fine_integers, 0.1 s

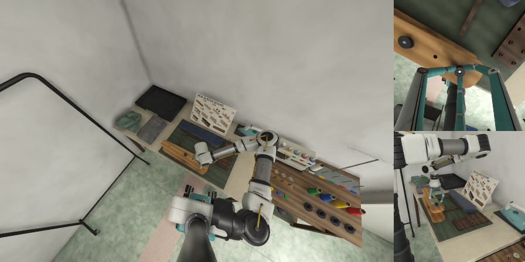R 344 54 938, 0 0 -100, -28 -96 0, 21, tips 0 -16 199, 15 8 199, -15 11 199. Base. Camera 41 11 1994, 48 12 -87, 23 -97 0
34435,5408,93762,31068,-4462,-34,2083,0,-1558,19869,1502,754,19928,-1466,1056,19896,0,0,0

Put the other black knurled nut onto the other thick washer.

34485,5301,93685,28561,-13069,-66,585,0,-462,19509,-328,-47,19279,230,-158,19099,-6,-4,0
